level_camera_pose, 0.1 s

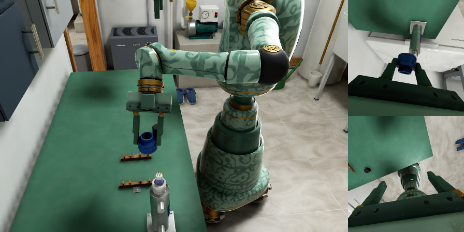R -63 353 1191, 0 100 0, 7 0 100, 110. L -66 474 515, -5 75 -66, 100 1 -6, 47. Base. Camera 732, 0 61 79, 100 0 0
R484588548500600500507500600110 L484618379495575434600501494047 B500500500

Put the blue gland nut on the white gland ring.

L489618376501575433600501503037
